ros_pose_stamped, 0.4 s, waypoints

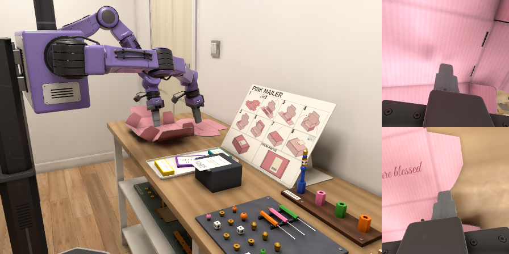R 656 -18 78, 24 -2 -97, -9 -100 0, 0. L 496 99 53, -3 -29 -96, -8 -95 30, 0. Base. Camera -116 -1159 474, 51 80 -30, 84 -54 0
right_pose: {position: {x: 0.6556, y: -0.0180, z: 0.0781}, orientation: {x: 0.992, y: -0.044, z: 0.121, w: 0.006}}
right_gripper: {position: 0.0000}
left_pose: {position: {x: 0.4956, y: 0.0991, z: 0.0531}, orientation: {x: 0.988, y: -0.044, z: -0.009, w: 0.149}}
left_gripper: {position: 0.0000}
base: {forward: 0.0000, left: 0.0000, turn_left: 0.000}

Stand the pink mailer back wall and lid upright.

right_pose: {position: {x: 0.6577, y: -0.0110, z: 0.0772}, orientation: {x: 0.991, y: -0.044, z: 0.129, w: 0.004}}
left_pose: {position: {x: 0.4939, y: 0.0910, z: 0.0499}, orientation: {x: 0.987, y: -0.044, z: -0.008, w: 0.157}}
base: {forward: 0.0001, left: 0.0000, turn_left: 0.000}
